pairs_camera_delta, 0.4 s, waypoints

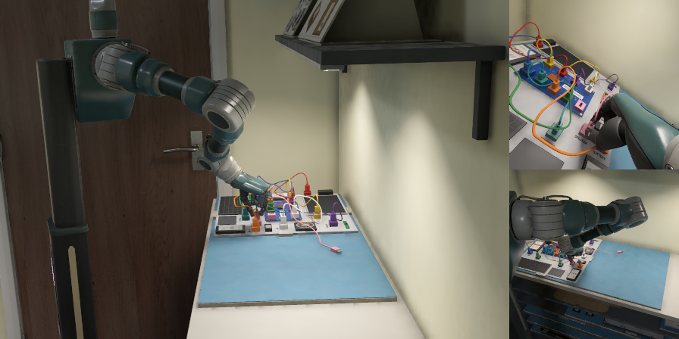R 5 125 1810, 9 93 36, 99 -12 5, 1, tips 17 37 124, 16 61 125, 6 45 63, -10 43 56, -22 42 51. Camera 593, -3 -97 -23

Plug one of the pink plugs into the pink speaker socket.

position x=-1 y=+13 z=-1 rotation rx=-0.1 ry=+0.6 rz=-3.0 grip=-1 thumb thumb_x=+3 thumb_y=+33 thumb_z=-17 index index_x=+6 index_y=-34 index_z=-17 middle middle_x=+0 middle_y=+0 middle_z=+0 ring ring_x=+0 ring_y=+0 ring_z=+0 little little_x=+0 little_y=+0 little_z=+0
